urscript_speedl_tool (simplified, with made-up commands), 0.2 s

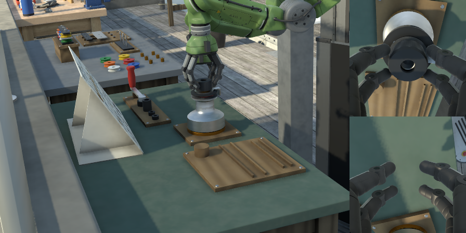R 53 609 1958, 0 100 0, 100 0 2, 30, tips 18 -23 146, 18 23 146, -18 23 146, -18 -22 146. L 52 516 1718, 0 100 0, 92 0 39, 45, tips 19 31 146, 18 -30 146, -18 -30 146, -18 30 146. Base. Camera 686, -3 34 94, 100 7 0

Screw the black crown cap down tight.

right: speedl(in_tool([0.000, 0.000, 0.000, 0.00, 0.00, 0.00]), a=5)
right: rq_move(195)
right: set_thumb([0.000, 0.000, 0.000])
right: set_index([0.000, 0.000, 0.000])
right: set_middle([0.000, 0.000, 0.000])
right: set_ring([0.000, 0.000, 0.000])
left: speedl(in_tool([-0.002, 0.000, -0.001, 0.00, 0.00, 0.00]), a=5)
left: rq_move(179)
left: set_thumb([0.000, -0.019, 0.000])
left: set_index([0.000, 0.018, 0.002])
left: set_middle([0.000, 0.021, 0.000])
left: set_ring([0.000, -0.018, 0.000])
set_base([0.000, 0.000, 0.00])
